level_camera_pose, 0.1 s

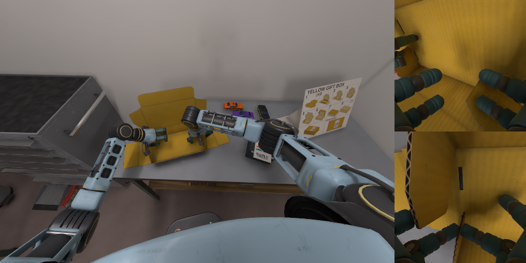R 18 592 414, 19 95 24, -95 24 -22, 65, tips 19 -27 111, 19 54 127, -19 7 117, -19 -8 118. L -175 576 382, 53 76 36, -81 58 -2, 38, tips 19 27 112, 19 -27 112, -19 -27 112, -19 28 112. Base. Head -12 53. Camera 622, 0 80 60, 100 0 0
R504648353519595524405524478065t500500500i500500500m500500500r500500500 L456644346553576536419558498038t500500500i500500500m500500500r500500500 B500500500 E500500

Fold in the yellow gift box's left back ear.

R505651354523593527407529480062t500499500i500497503m500493495r500508494 L457644346553576537419558498038r500499499
